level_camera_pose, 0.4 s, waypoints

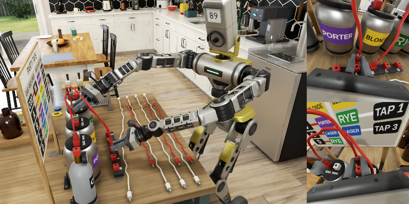R -349 494 938, -73 42 -53, -59 0 81, 16. L -189 672 901, -90 43 -2, -2 0 100, 16. Base. Camera 1535, -1 45 89, 100 2 0
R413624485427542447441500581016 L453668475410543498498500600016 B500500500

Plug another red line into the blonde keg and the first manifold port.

R413624485427542447441500581000 L453668475410543498498500600000
